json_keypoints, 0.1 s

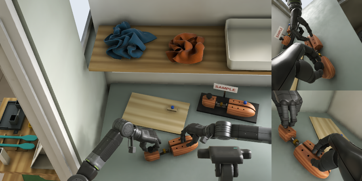R 467 133 55, -17 37 -91, 69 71 16, 13, tips 15 33 125, 24 61 125, 6 61 125, -10 40 66, -21 39 60. L 409 296 76, 0 0 -100, -30 95 0, 21, tips 15 -29 124, 24 -64 125, 6 -65 125, -10 -42 56, -22 -41 51. Base. Camera -465 142 1580, 62 13 -77, 11 -99 -8
{"right": {"points": [487.3, 88.4, 164.9, 455.3, 121.3, 52.8, 477.8, 144.3, 57.8], "thumb": [15.1, 33.1, 124.5], "index": [23.9, 60.7, 125.0], "middle": [6.1, 60.6, 125.4], "ring": [-9.6, 40.3, 65.6], "little": [-21.3, 39.1, 59.5]}, "left": {"points": [408.9, 296.2, 195.9, 403.2, 315.4, 75.8, 415.4, 276.1, 76.0], "thumb": [14.9, -28.6, 124.0], "index": [24.1, -64.4, 124.9], "middle": [6.2, -65.1, 124.7], "ring": [-10.0, -42.4, 56.0], "little": [-21.8, -41.4, 50.8]}, "base": [0.0, 0.0, 0.000]}

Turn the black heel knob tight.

{"right": {"points": [486.8, 89.0, 157.8, 453.0, 119.7, 45.2, 478.9, 146.3, 51.0], "thumb": [11.9, 28.2, 125.4], "index": [23.9, 60.9, 125.0], "middle": [6.1, 60.8, 124.6], "ring": [-9.6, 40.3, 65.7], "little": [-21.1, 39.1, 59.6]}, "left": {"points": [410.2, 295.1, 195.5, 402.0, 306.6, 75.5, 417.1, 283.5, 75.5], "thumb": [14.9, -30.1, 123.5], "index": [24.0, -64.4, 124.4], "middle": [6.2, -64.6, 124.2], "ring": [-10.6, -41.9, 56.6], "little": [-21.3, -41.2, 50.9]}, "base": [0.2, 0.0, 0.000]}
